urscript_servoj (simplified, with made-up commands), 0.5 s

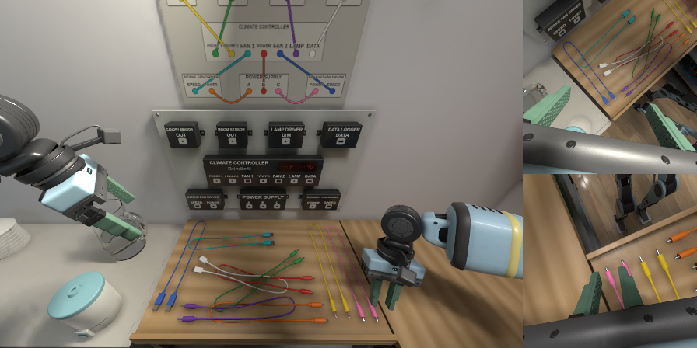R joints 111 60 -109 110 104 -83 -121, 364 -296 80, -39 9 -91, 20 98 1, 26. L joints 99 65 -50 121 100 -96 3, 429 269 317, 21 -29 -93, -81 -59 0, 110. Torso joints 446. Base. Head 0 34. Camera 180 0 579, 83 0 -55, 0 -100 0
right: servoj([1.9454, 1.0398, -1.9063, 1.9282, 1.8185, -1.4492, -2.1152])
right: rq_move(194)
left: servoj([1.7347, 1.1266, -0.8711, 2.1188, 1.7431, -1.6759, 0.0546])
left: rq_move(0)
set_torso([0.446])
set_base([0.000, 0.000, 0.0000])
set_head([0.0015, 0.5874])

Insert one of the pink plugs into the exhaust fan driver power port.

right: servoj([1.8937, 0.9959, -1.9257, 1.9210, 1.7326, -1.4583, -2.2812])
set_base([0.000, 0.000, -0.0004])
set_head([0.0023, 0.5862])
